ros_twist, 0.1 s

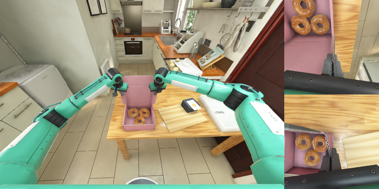R 693 -101 259, 30 7 -95, 27 -96 2, 2. L 688 152 260, 30 -5 -95, 21 98 2, 2. Base. Head 0 42. Camera 141 0 749, 74 0 -67, 0 -100 0

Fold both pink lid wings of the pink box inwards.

right_twist: {linear: {x: -0.027, y: 0.033, z: -0.013}, angular: {x: 0.04, y: -0.20, z: -0.73}}
right_gripper: {position: 0.000}
left_twist: {linear: {x: -0.024, y: -0.035, z: -0.013}, angular: {x: -0.11, y: -0.21, z: 0.63}}
left_gripper: {position: 0.000}
cmd_vel: {linear: {x: 0.000, y: 0.000}, angular: {z: 0.00}}
head: {pan: 0.00, tilt: 0.00}
